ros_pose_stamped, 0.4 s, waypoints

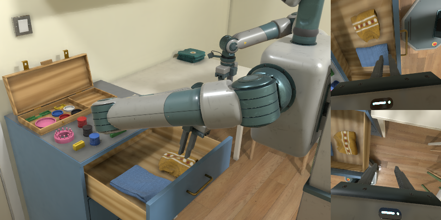R 465 -369 881, 0 1 -100, -1 -100 -1, 66. L 391 57 817, 17 9 -98, -98 2 -17, 19. Base. Camera -197 928 1548, 55 -70 -46, -78 -62 1
right_pose: {position: {x: 0.4646, y: -0.3685, z: 0.8805}, orientation: {x: -1.000, y: 0.003, z: 0.001, w: 0.003}}
right_gripper: {position: 0.0659}
left_pose: {position: {x: 0.3910, y: 0.0566, z: 0.8173}, orientation: {x: -0.701, y: 0.707, z: -0.030, w: 0.093}}
left_gripper: {position: 0.0185}
base: {forward: 0.0000, left: 0.0000, turn_left: 0.000}

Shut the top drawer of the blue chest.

right_pose: {position: {x: 0.4647, y: -0.3684, z: 0.8809}, orientation: {x: -1.000, y: 0.003, z: 0.001, w: 0.003}}
left_pose: {position: {x: 0.3214, y: 0.0397, z: 0.8098}, orientation: {x: -0.700, y: 0.702, z: -0.025, w: 0.130}}
left_gripper: {position: 0.0000}
base: {forward: 0.0000, left: 0.0001, turn_left: 0.000}
